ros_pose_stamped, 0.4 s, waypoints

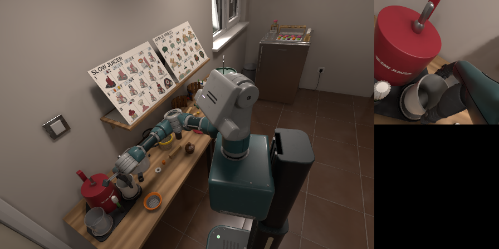R 578 -46 879, 0 -1 -100, 91 -42 0, 82, tips 15 -4 125, 24 95 127, 5 92 126, -10 43 56, -22 41 51. Base. Camera 47 386 1661, 26 -73 -63, -96 -25 -12
pose: {position: {x: 0.5782, y: -0.0456, z: 0.8795}, orientation: {x: 0.842, y: 0.540, z: -0.006, w: 0.005}}
gripper: {position: 0.0820}
thumb: {thumb_x: 0.0153, thumb_y: -0.0036, thumb_z: 0.1254}
index: {index_x: 0.0236, index_y: 0.0951, index_z: 0.1272}
middle: {middle_x: 0.0054, middle_y: 0.0916, middle_z: 0.1256}
ring: {ring_x: -0.0102, ring_y: 0.0426, ring_z: 0.0557}
little: {little_x: -0.0218, little_y: 0.0413, little_z: 0.0511}
base: {forward: 0.0000, left: 0.0000, turn_left: 0.000}

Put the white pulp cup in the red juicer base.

pose: {position: {x: 0.5782, y: -0.0456, z: 0.8715}, orientation: {x: 0.841, y: 0.541, z: -0.004, w: 0.000}}
gripper: {position: 0.0665}
thumb: {thumb_x: 0.0151, thumb_y: 0.0089, thumb_z: 0.1275}
index: {index_x: 0.0235, index_y: 0.0947, index_z: 0.1274}
middle: {middle_x: 0.0057, middle_y: 0.0783, middle_z: 0.1242}
ring: {ring_x: -0.0105, ring_y: 0.0421, ring_z: 0.0562}
little: {little_x: -0.0209, little_y: 0.0399, little_z: 0.0524}
base: {forward: 0.0002, left: -0.0008, turn_left: 0.000}
